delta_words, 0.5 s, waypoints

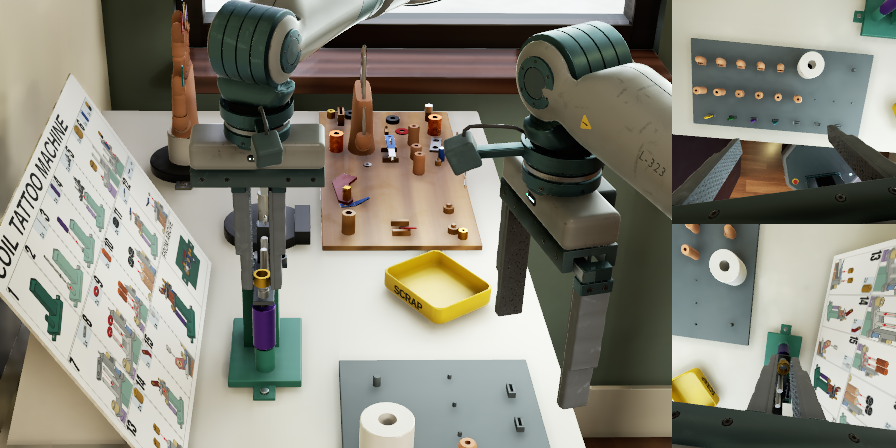R -69 632 979, 0 100 5, -100 0 -2, 18. L 188 590 804, 0 100 0, -26 0 97, 128. Base. Camera 767, 1 50 86, 100 -1 0

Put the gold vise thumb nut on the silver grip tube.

R down 6 near 6 tipaway 9 close 17 L right 0 B500500500
